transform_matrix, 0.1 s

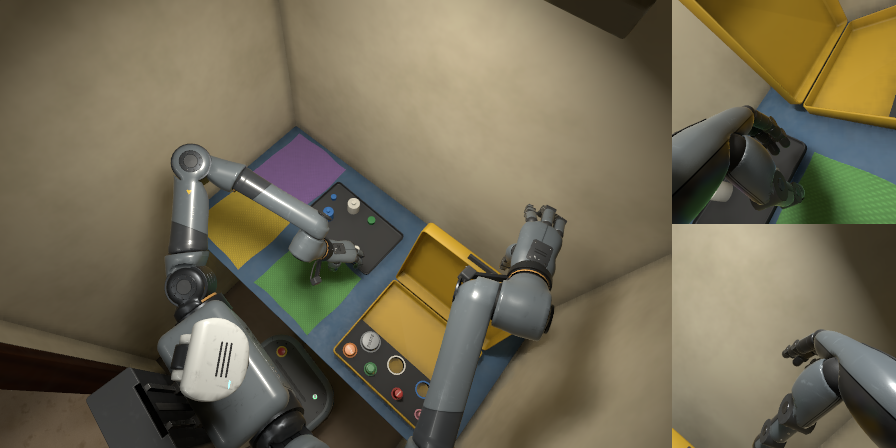R 648 -205 565, 44 16 -88, 83 29 47, 96, tips 17 -13 122, 29 106 123, 6 107 125, -18 107 121. L 461 81 109, 1 0 -100, -91 41 -1, 50, tips 17 -14 124, 27 -80 125, 6 -80 125, -13 -40 66. Camera 189 -209 1261, 27 33 -91, 77 -63 0
right matrix: -0.330 0.834 0.443 0.648 0.944 0.287 0.163 -0.205 0.009 0.472 -0.881 0.565; gripper: 0.096; thumb: 0.017 -0.013 0.122; index: 0.029 0.106 0.123; middle: 0.006 0.107 0.125; ring: -0.018 0.107 0.121
left matrix: -0.412 -0.911 0.009 0.461 -0.911 0.412 -0.004 0.081 0.000 -0.010 -1.000 0.109; gripper: 0.050; thumb: 0.017 -0.014 0.124; index: 0.027 -0.080 0.125; middle: 0.006 -0.080 0.125; ring: -0.013 -0.040 0.066

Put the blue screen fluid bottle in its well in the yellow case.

right matrix: -0.328 0.834 0.443 0.648 0.944 0.286 0.162 -0.205 0.008 0.472 -0.882 0.565; index: 0.029 0.106 0.124
left matrix: -0.337 -0.942 0.008 0.480 -0.942 0.337 0.000 0.124 -0.002 -0.008 -1.000 0.107; index: 0.027 -0.080 0.124
